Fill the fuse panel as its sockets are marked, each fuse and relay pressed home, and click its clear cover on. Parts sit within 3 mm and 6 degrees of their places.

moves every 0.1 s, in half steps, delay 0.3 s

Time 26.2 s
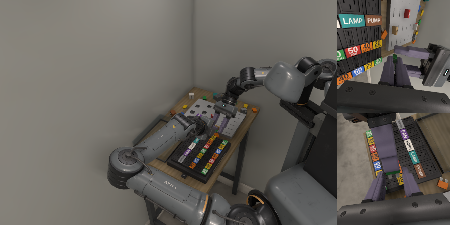C540 R547711467456577453428501569039e648641463 L545708465552564556544423547008e465646366

R506490506 L493490492
R514482516499504496500 L489486487494500502500
R527478531499510490500 L486486484488498508500e509468495
R541488547494528477500 L496496493475496519500e533446529
R555506564489552460500 L514518504458494531500e573428581
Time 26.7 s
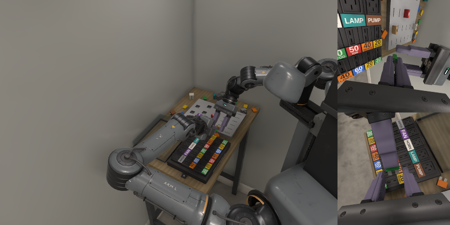C540 R548710468456577453428501569039e648640463 L544707464552565556544424547008e465646365

R566522577487570449500 L528530514446490541500e612426617
R572528584488580445500 L530532520444488548500e637456634
R575530585489588447500 L528532516446488547500e650486627
R575530587494592449500 L527534510453488541500e659488603
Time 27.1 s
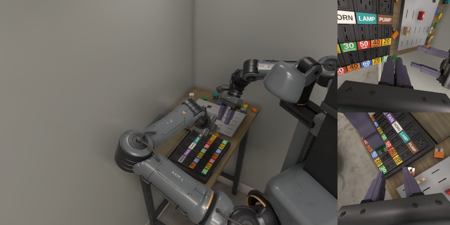C540 R558709479462583460453520586039e649636461 L545708463537584539554446565008e473636372

R578534588496596451500 L523534505466492532500
R575532587500598456500 L512532504483496518500
R573532585506598460500 L503530501492498507500
R571528586510596465500 L498522501
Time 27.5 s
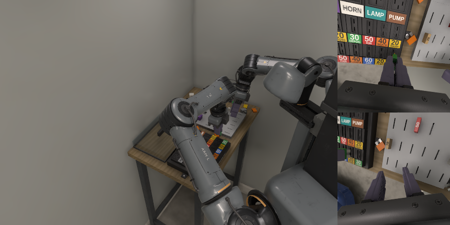C540 R572715496473593473518532593039e646637461 L550714466508599509558488581008e504629398

R563524574510584472500 L500512500
R547518554508562480500
R527512531507536489500
R511506515505516496500
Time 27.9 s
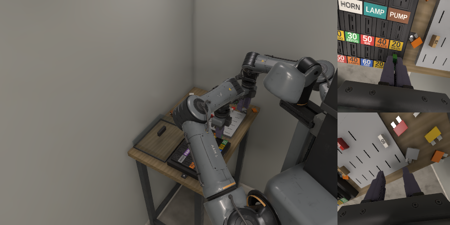C540 R591722517491599491588513546039e642641463 L551721466499600500556500583008e515631404

hold
hold
hold
R497504499 L500502500
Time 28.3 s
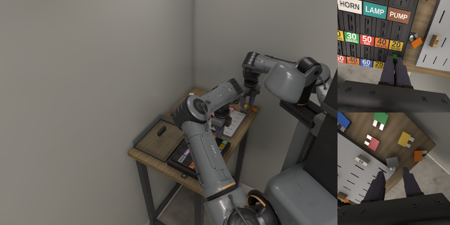C540 R596724523496600497597505523039e640645463 L551721466499600500557500582008e515632404

R497510499 L500504500
R497522499498500501500 L502506499
R497530499 L502506499
R497534499 L500510500
R497532499 L500514500
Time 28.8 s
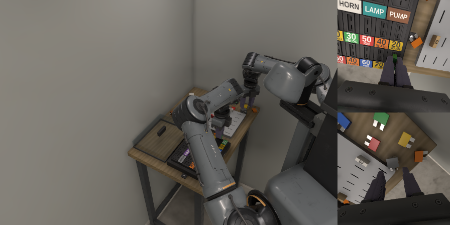C540 R596725523496600497597505524039e640645464 L551721466499600501557500582008e515632404

R499524498 L500514500
R500514500 L500512500
hold
hold
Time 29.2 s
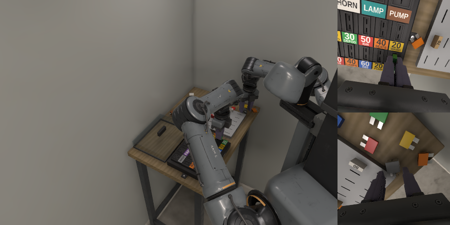C540 R595732523495600496597505524039e640649465 L551723466499600500556500583008e514633404

hold
R502500499500500500484 L500510500
L500516500
L500524500
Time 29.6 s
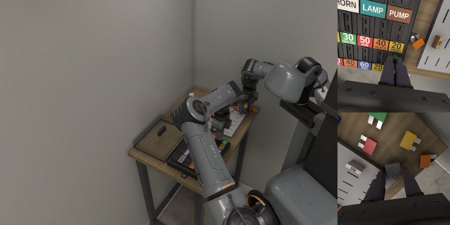C540 R595734523495600496597505524039e640650465 L551724466499600500557500582008e514633404

L500528500
L500524500
hold
L500518500
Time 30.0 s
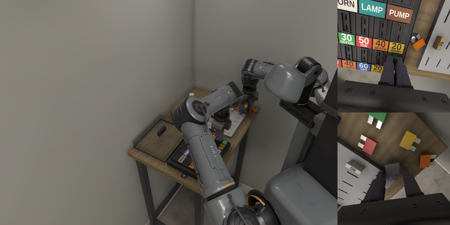C540 R595734523495600496597505524035e640650465 L551726466499600500556500583008e514634405

L500512500
L500504500
L500498500
hold
L500496500
hold
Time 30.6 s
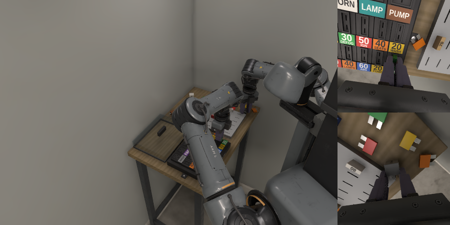C540 R595734523495600496597505524027e640650465 L551726466499600501557500582008e514634405

hold
L500500500
hold
hold
hold
L500500500500500500511
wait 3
R500498500 L500496500
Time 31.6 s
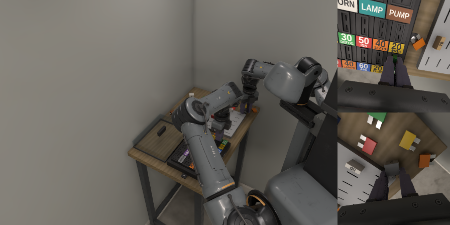C540 R596734523495600496597505524027e640650465 L551726466499600501557500582008e514634405

R500488500 L500486500
R495476497499496503500 L498472501501502497500
R486462490497488505500 L492460507505506490500
R465458476496470512500 L481456513510514480518
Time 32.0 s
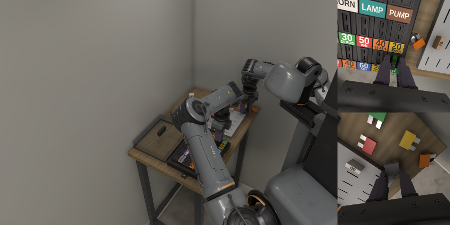C540 R596734523495600496597505524027e640650465 L551725466499600501557500582019e514634405

R437464456496446525500 L462458519522526463500
R417470439497426537500 L450460527532536449500
R402470427502414546500 L443458532542542442500
R397468425509410552500 L444456533548540442500
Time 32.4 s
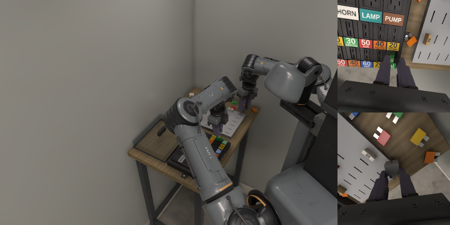C540 R592727520491599494593510534027e641646464 L550717468507600505561492579019e508631401

R397468425514412556500 L445460531548534448500
R396468423521414558500 L454466526541526459500
R396466423526418561500 L470478516527514474500
R403468431528426560500 L485490507513506489500
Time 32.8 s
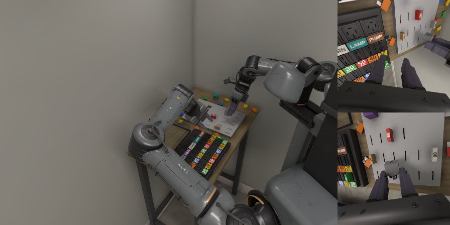C540 R569719503464591482540533586027e648643464 L537707475555580526566440545037e480641385

R419472440528440554500 L497496503505502496500
R439478455525458542500
R467488475513478525500
R487496492505492509500
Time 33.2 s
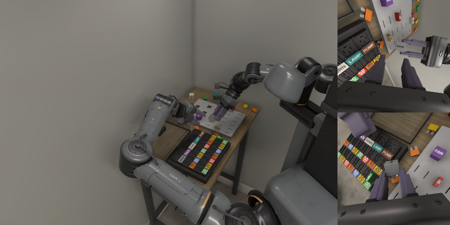C540 R547712487442575470472516595027e653647465 L531702478569565532559424527037e471649378

R497500499501498502500
hold
hold
hold
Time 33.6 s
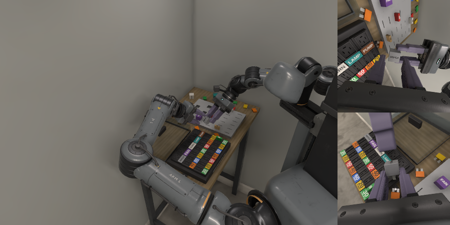C540 R541710482435569468457501590027e654650465 L531702478570564532558423527037e471650377

L505504503
L513510506
L522518510
L527522510e509504514
L522518510
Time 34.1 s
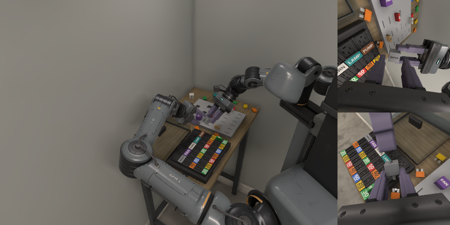C540 R541710482435568467457502590027e654650465 L531703479570564532558423527037e471650378

L515512506
L506508504
hold
L500500500
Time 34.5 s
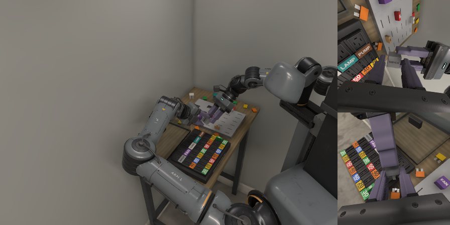C540 R541710483435569467457502590027e654650465 L536707481570564532558423527037e473651381

L500500500500500500463
hold
hold
hold
L499500498
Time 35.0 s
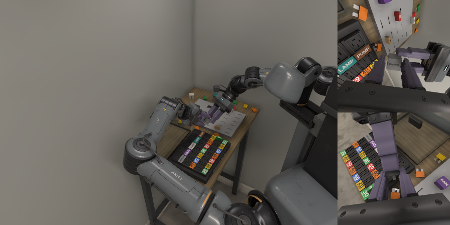C540 R541710482435569467457502590027e654650465 L537708481570564532558423527037e473652382

hold
hold
hold
R501500502500500500511 L500500500
